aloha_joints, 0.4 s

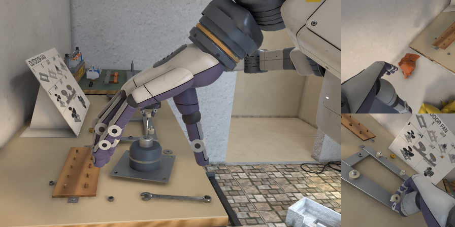R joints 54 71 -60 81 81 -47 -1, 600 -485 50, 1 0 -100, 99 16 1, 9, tips 16 31 124, 16 63 126, 6 45 62, -10 43 56, -22 42 51. L joints 72 64 -47 112 68 -88 38, 544 315 258, 0 0 -100, -100 4 0, 96, tips 15 12 123, 21 -106 124, 4 -106 125, -13 -107 122, -28 -104 102. Torso joints 663. Base. Camera 534 639 414, -2 -95 -31, -100 0 6
[1.252, 1.120, -0.827, 1.960, 1.189, -1.544, 0.656, 1.00, 0.015, 0.012, 0.123, 0.021, -0.106, 0.124, 0.004, -0.106, 0.125, -0.013, -0.107, 0.122, -0.028, -0.104, 0.102, 0.951, 1.236, -1.045, 1.419, 1.405, -0.822, -0.024, 0.09, 0.016, 0.031, 0.124, 0.016, 0.063, 0.126, 0.006, 0.045, 0.062, -0.010, 0.043, 0.056, -0.022, 0.042, 0.051, 0.663, 0.000, 0.000, 0.000]

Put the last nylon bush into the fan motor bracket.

[1.252, 1.120, -0.826, 1.960, 1.189, -1.544, 0.656, 1.00, 0.015, 0.012, 0.123, 0.021, -0.106, 0.124, 0.004, -0.106, 0.125, -0.013, -0.107, 0.122, -0.028, -0.104, 0.102, 0.933, 1.229, -1.049, 1.408, 1.402, -0.798, -0.028, 0.00, 0.017, 0.041, 0.122, 0.017, 0.053, 0.123, 0.006, 0.045, 0.062, -0.010, 0.043, 0.056, -0.021, 0.042, 0.050, 0.663, 0.000, 0.000, 0.000]
